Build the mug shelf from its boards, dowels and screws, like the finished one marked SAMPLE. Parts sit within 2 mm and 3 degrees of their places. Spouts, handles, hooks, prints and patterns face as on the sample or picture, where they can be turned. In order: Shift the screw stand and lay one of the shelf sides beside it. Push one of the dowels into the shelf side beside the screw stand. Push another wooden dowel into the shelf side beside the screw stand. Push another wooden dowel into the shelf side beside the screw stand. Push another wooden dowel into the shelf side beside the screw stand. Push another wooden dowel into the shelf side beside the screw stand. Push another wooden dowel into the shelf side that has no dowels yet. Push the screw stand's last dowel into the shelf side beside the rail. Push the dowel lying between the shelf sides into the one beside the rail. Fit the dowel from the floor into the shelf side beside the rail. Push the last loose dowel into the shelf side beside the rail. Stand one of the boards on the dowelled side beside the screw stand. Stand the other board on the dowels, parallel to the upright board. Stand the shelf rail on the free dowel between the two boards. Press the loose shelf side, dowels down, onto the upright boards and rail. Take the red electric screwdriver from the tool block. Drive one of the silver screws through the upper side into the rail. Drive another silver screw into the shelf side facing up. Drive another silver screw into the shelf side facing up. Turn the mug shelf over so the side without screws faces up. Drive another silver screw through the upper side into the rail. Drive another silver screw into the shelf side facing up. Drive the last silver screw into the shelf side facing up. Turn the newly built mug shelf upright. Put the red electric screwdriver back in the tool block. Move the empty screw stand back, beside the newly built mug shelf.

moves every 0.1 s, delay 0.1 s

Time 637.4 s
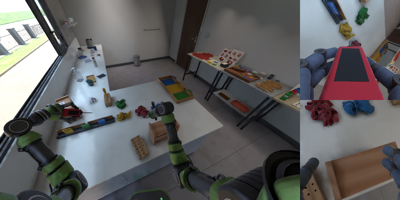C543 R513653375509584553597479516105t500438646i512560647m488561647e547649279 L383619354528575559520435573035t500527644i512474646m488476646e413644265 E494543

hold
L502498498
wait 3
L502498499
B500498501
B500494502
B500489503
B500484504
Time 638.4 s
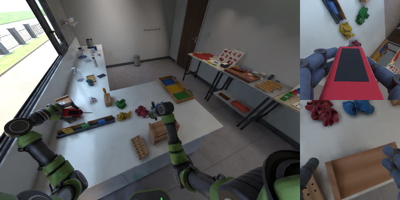C543 R513652375509584553596479516105t500438646i512560647m488561647e547649278 L384619354528575559520435573035t500527644i512474646m488476646e414644265 E494543

B500479506
B500474508
B500469509
B500465510
Li500529489m500530487 B501462511
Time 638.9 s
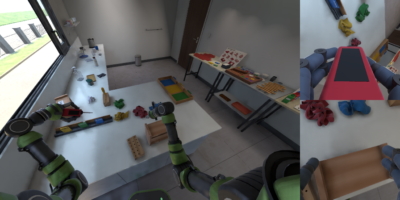C543 R513653375509584553596479516105t500438646i512560647m488561647e546649278 L384619355528575559520435573035t500527644i512474646m488476646e412645265 E494543

B501458513
B501453514
B500449515
B500446516
B501443517
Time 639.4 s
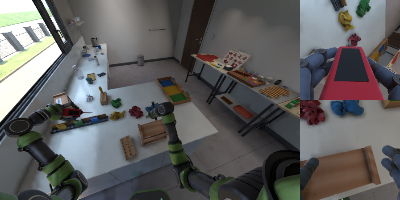C543 R513653375509584553596479516105t500438646i512560647m488561647e545649278 L384619354528575559520435573035t500527644i512474646m488476646e412644265 E494543

B501439518
B501436519
B501433520
B502430521
B502428521
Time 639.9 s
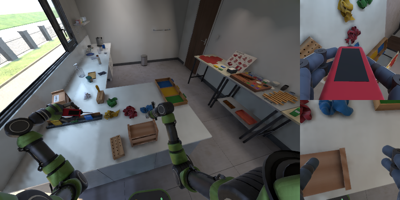C543 R513653375509584553596479516105t500438646i512560647m488561647e544649278 L384619355528575559520435573035t500527644i512474646m488476646e411644266 E494543

B501426522
B501425522
B501423523
B502422523
B502421524
